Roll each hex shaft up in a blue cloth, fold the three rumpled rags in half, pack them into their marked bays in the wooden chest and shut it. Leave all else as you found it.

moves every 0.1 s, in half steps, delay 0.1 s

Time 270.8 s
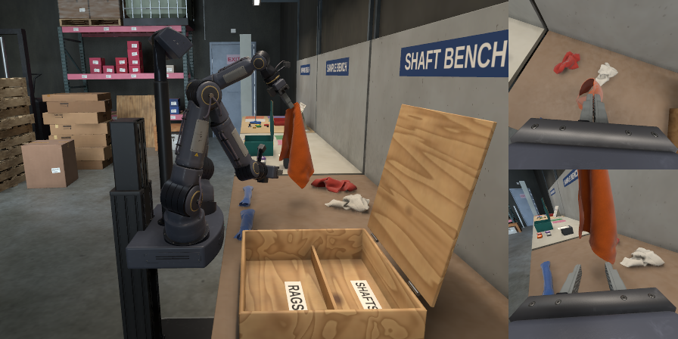C514 R520597644548522585587500450044e457516575 L539535675555582517530499405002e441518691

R486490513502500496500e485498517 L497500496500466500500
R487490512e485500517 L498498499501466498500
R487492512503500499500e482502518 L496498498500466500500
R486490513503500499500e483500516 L496498498500466500500
R487490512503500499500e483500516 L498498499500466500500
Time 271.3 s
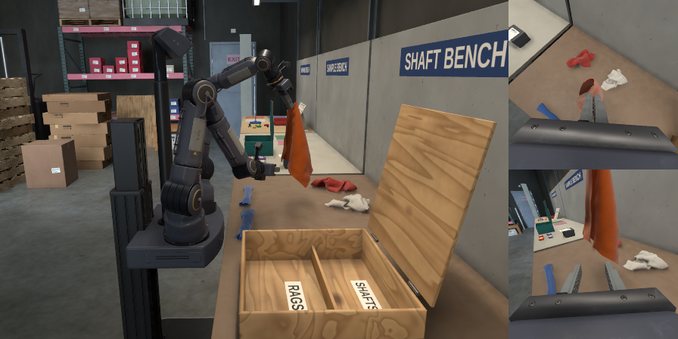C514 R517595648549520585587500450044e453516579 L539535674547582532557499418002e447517687

R486490513504500497500e482502518 L498498499500464500500
R487492512e480502517 L496498498500466500500
R487492512e481502515 L496498498500468500500
R487490512503500499500e481500515 L496498498500468500500
R489492512e480502517 L498500499502468501500
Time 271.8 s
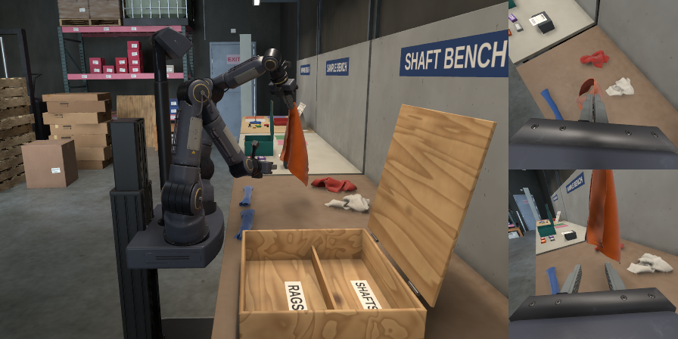C514 R515593651549518585587500450044e448516583 L539535674536582545579499439002e455516681

R489492512501500498500e480504517 L498500499502468501500
R490492511501500498500e480502517 L498498499500470500500
R488492510503500499500e481502515 L496498498501472498500
R489492508503500499500e481504515 L496498498501474498500
R489494508e481504515 L498498499500476500500
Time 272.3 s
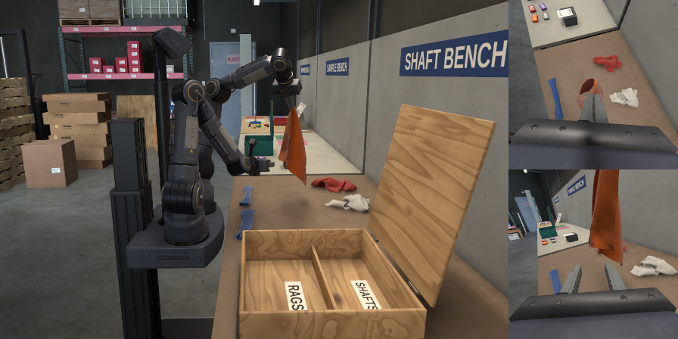C514 R512591654549516586587500450044e443517587 L539535674522582553593499462002e462517676

R491494509501500498500e483504516 L498498499500478500500
R491494509e483506516 L498500499500478500500e516502472
R492494507503500499500e483506516 L498500499500480500500e510500463
R493494505e484506514 L497498496500484500500e507500461
R494496504501500498500e484506514 L496498498500486500500e505500464
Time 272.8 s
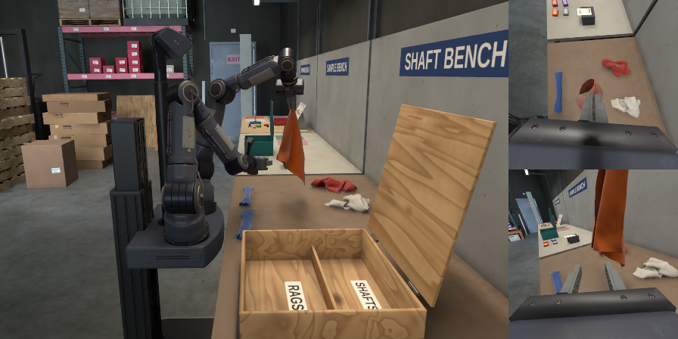C514 R511590657549515586587500450044e438518591 L539536674511582556598499481002e466518668

R494496504e484506514 L496496498500486500500e504500466
R495496502e486506515 L498496499500490500500
R496496503e486506515 L498498499500492500500e503500477
Re488508514 L497500501500494500500e500502482
R497498501 L496498498e500502487
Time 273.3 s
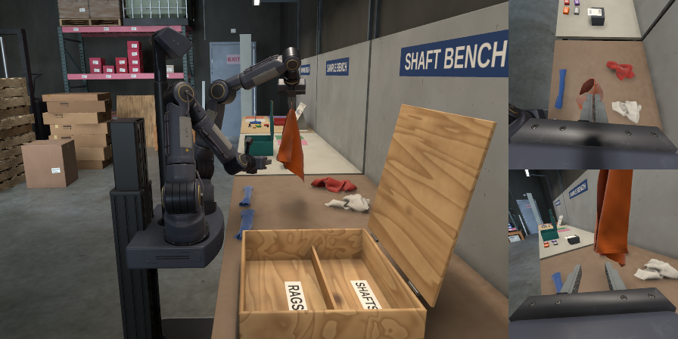C514 R510589658549515586587500450044e434519595 L539535674506582557600500491002e467518661

hold
hold
hold
hold
hold
